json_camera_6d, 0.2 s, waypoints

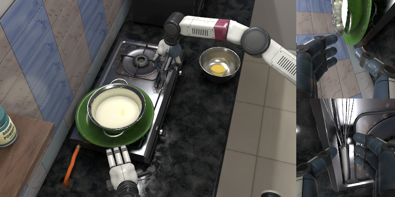R 73 -137 1624, -13 63 77, -95 -30 8, 29, tips 0 -24 145, 23 22 147, 0 23 147, -23 22 147. L -96 189 1217, -24 -47 85, 15 85 51, 30, tips 0 25 145, 23 -23 147, 0 -23 146, -23 -22 146. Camera 1309, -4 -61 -79
{"right": {"position": [0.073, -0.137, 1.624], "rotation": [-0.279, 0.719, -0.636, -0.952, -0.296, 0.083], "gripper": 0.029, "thumb": [0.000, -0.024, 0.145], "index": [0.023, 0.022, 0.147], "middle": [0.000, 0.023, 0.147], "ring": [-0.023, 0.022, 0.147]}, "left": {"position": [-0.096, 0.189, 1.217], "rotation": [0.960, -0.248, 0.133, 0.149, 0.849, 0.507], "gripper": 0.030, "thumb": [0.000, 0.025, 0.145], "index": [0.023, -0.023, 0.147], "middle": [0.000, -0.023, 0.146], "ring": [-0.023, -0.022, 0.146]}}

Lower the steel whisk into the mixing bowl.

{"right": {"position": [0.073, -0.129, 1.634], "rotation": [-0.279, 0.719, -0.637, -0.952, -0.297, 0.081], "gripper": 0.029, "thumb": [0.000, -0.024, 0.145], "index": [0.023, 0.022, 0.147], "middle": [0.000, 0.022, 0.147], "ring": [-0.023, 0.022, 0.147]}, "left": {"position": [-0.096, 0.189, 1.217], "rotation": [0.960, -0.248, 0.133, 0.149, 0.849, 0.508], "gripper": 0.030, "thumb": [0.000, 0.025, 0.145], "index": [0.023, -0.023, 0.147], "middle": [0.000, -0.023, 0.146], "ring": [-0.023, -0.023, 0.147]}}
